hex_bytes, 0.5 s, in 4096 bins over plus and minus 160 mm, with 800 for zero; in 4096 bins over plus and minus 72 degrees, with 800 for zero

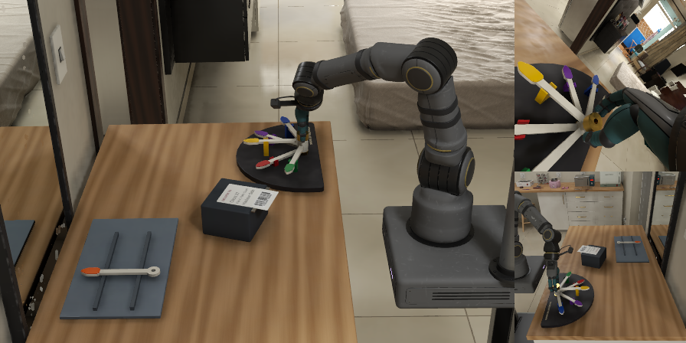R 84 941 1794, 0 100 0, 4 0 100, 39, tips 14 13 105, 20 66 106, 5 65 106. Base. Camera 1852, -2 50 86, 100 3 0

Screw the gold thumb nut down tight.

80680A7DD8007FB3C07E78008008008087F2801800800800800800800
